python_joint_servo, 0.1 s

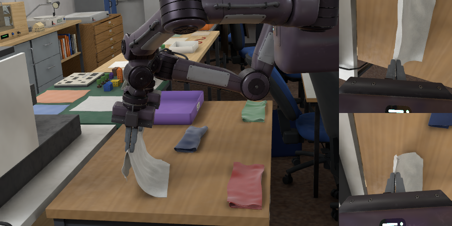R joints 20 -7 -10 90 -34 -102 133, 552 -87 137, 20 -2 -98, -98 -2 -20, 2. L joints 96 23 -116 88 -61 -4 67, 547 94 138, 20 -2 -98, -98 -2 -20, 2. Torso joints 828. Base. Camera 275 1360 618, 12 -95 -29, -99 -10 -7
right.servo_j([0.344, -0.124, -0.170, 1.579, -0.599, -1.781, 2.327])
right.gripper.move(0.002)
left.servo_j([1.676, 0.400, -2.022, 1.544, -1.066, -0.071, 1.168])
left.gripper.move(0.002)
torso.move(0.828)
base.move(0.000, 0.000, 0.000)

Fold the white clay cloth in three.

right.servo_j([0.275, -0.136, -0.186, 1.726, -0.611, -1.839, 2.363])
right.gripper.move(0.004)
left.servo_j([1.727, 0.458, -2.005, 1.687, -1.089, -0.121, 1.212])
left.gripper.move(0.004)
